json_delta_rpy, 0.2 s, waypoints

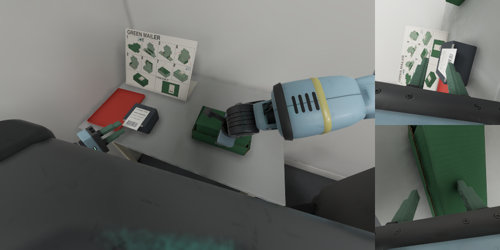R 460 -32 104, 38 11 -92, 92 -9 37, 73. L 362 362 118, 90 -41 -14, -14 2 -99, 34. Base. Head 16 55. Camera 151 20 562, 55 16 -82, 28 -96 0

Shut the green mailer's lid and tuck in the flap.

{"right": {"position": {"x": -7.2, "y": 0.9, "z": -15.9}, "rotation": {"roll": 0.4, "pitch": 1.8, "yaw": 0.0}, "grip": 0.65}, "left": {"position": {"x": 1.6, "y": 0.0, "z": 0.3}, "rotation": {"roll": -0.3, "pitch": 0.0, "yaw": 0.3}}, "base": {"forward": 0.0, "left": 0.1, "turn_left": 0.0}}
